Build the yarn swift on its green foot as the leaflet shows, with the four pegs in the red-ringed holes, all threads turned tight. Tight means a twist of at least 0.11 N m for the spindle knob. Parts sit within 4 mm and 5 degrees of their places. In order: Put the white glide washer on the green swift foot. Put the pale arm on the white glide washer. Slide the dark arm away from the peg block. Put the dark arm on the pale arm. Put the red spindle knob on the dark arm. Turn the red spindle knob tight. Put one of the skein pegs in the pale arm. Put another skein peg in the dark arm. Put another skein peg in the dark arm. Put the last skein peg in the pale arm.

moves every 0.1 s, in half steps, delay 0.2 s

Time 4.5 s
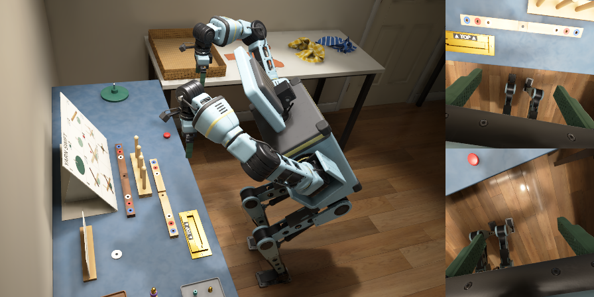C541 R496726627499600500481500598110e553688676 L489723509500600500481500598110e547698468

hold
B502501503
B507503512
B513507524
B519510537
B525513547
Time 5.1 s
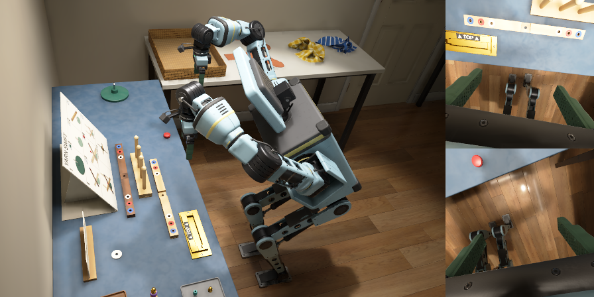C541 R492726621499600500478500597110e547688671 L489723503500600500477500597110e549698463

B530516556
B534519564
B537521570
B539522574
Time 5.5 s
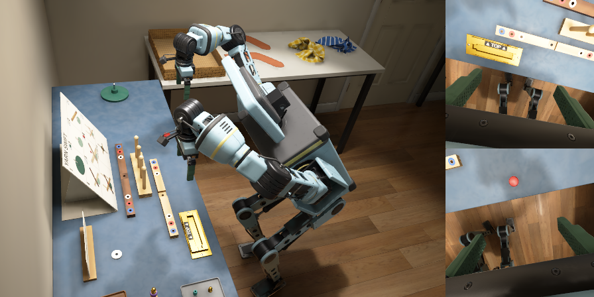C541 R473726590499600500462500592110e520688648 L491723473500600500462500592110e556698443

B540522577
B540523577
B539522575
B537521571
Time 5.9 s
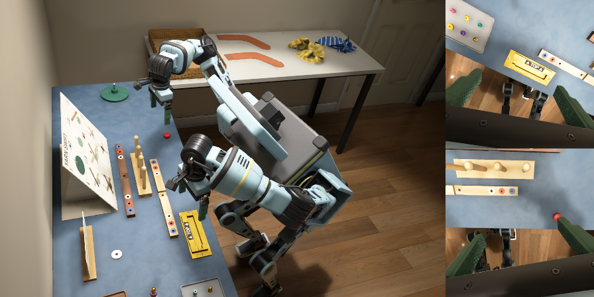C541 R457726541499600500442500581110e489688610 L501723432500600500441500581110e571698419

B534519565
B530517557
B526514548
B521510538
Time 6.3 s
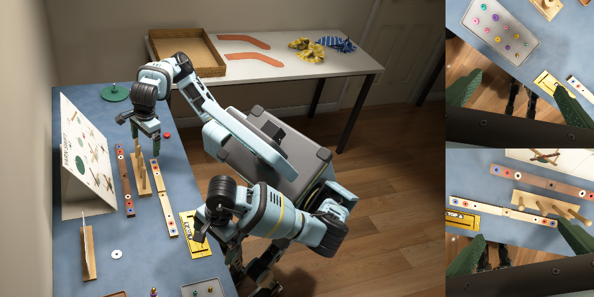C541 R453726497499600500426500568110e470688571 L518723399500600501426500568110e589698400

B514507527
B507504515
hold
hold
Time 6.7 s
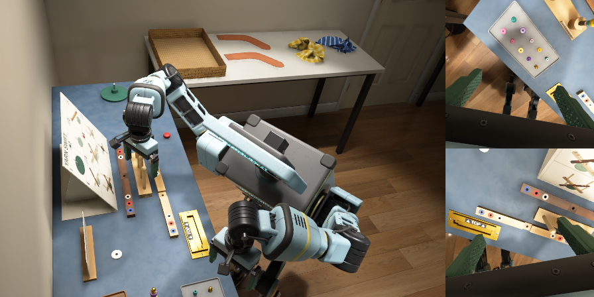C541 R454726478499600500421500561110e465688553 L527724385500600501421500561110e598698393

hold
hold
hold
hold
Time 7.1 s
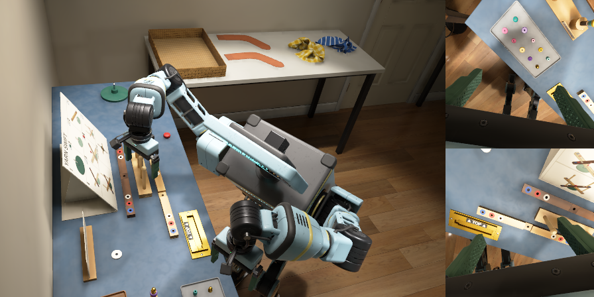C541 R454726479499600500421500561110e465688554 L527723386500600500421500561110e598698394

hold
R496514489500500500460
R492528473500502500460
R488544455500502500460
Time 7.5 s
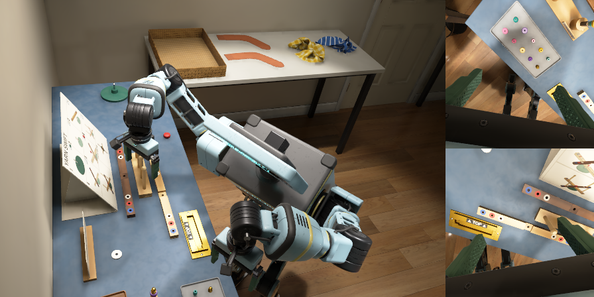C541 R454727478499600499421500561101e464688553 L527723386500600500421500561110e598698394

R484556444500502500469e472518453
R482564440500504500500e465526447
R481566437e466532442
R481566437500502500500e472532440
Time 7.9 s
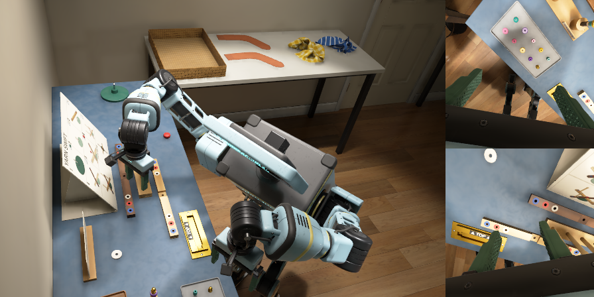C541 R450739467499600500422499563056e459691543 L527723386500600500421500561110e598698394

R481568437499504498500e472536440
R480566435e475536439
R481566437498502501500e475542439
R482564439498504501500e476550441
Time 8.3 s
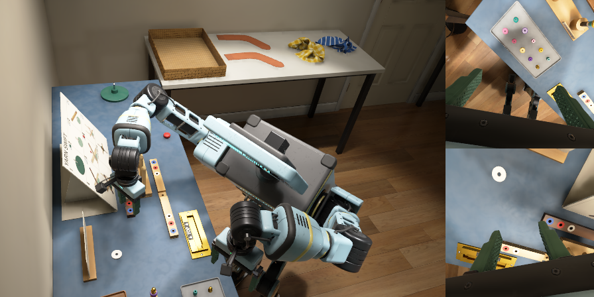C541 R446753452500600500423500564056e453698529 L527723386500600500421500561110e598698394

R483560442e482548445
R487548454500502500500e491536452
R492534467e494528466
R494516483
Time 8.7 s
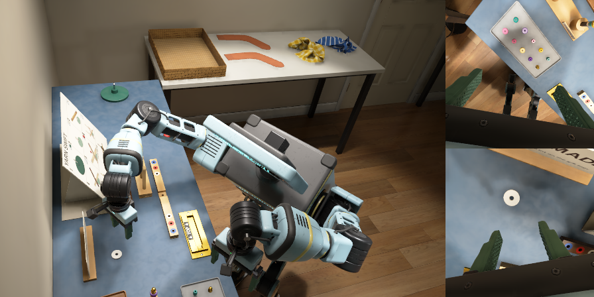C541 R442766440500600501425500566056e450708517 L527723386500600500421500561110e598698394

R498506494
R500500500
hold
hold
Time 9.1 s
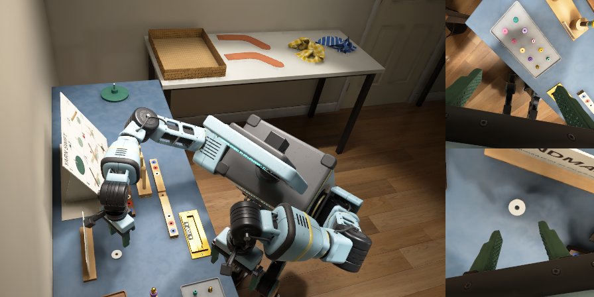C541 R442768438500600500425500566056e449710514 L527723386500600500421500561110e598698394

R500500500
R496510495
R491528488
R487548483e488538485
R487564483e484548487
R491566488
